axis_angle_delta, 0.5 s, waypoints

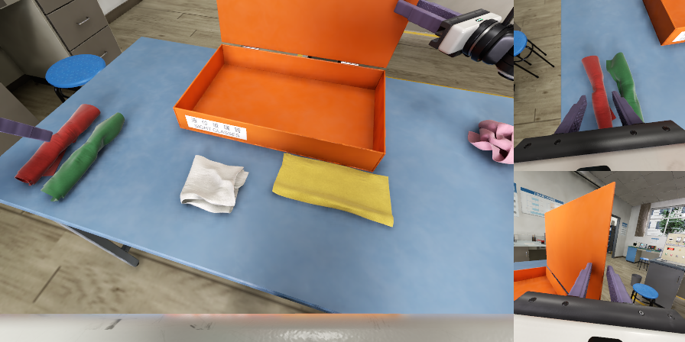R 775 -352 227, 86 50 0, 50 -86 -3, 36. L 512 493 83, 48 -15 -87, -29 -96 0, 62. Base. Head 0 55. Camera 142 0 461, 57 0 -82, 0 -100 0

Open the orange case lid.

right position: 1.1 -0.3 -0.5; rotation: 0.74 0.48 -0.47 3.4; gripper: 3.6
left position: 0.0 -0.1 0.0
base: 0.0 0.0 0.0
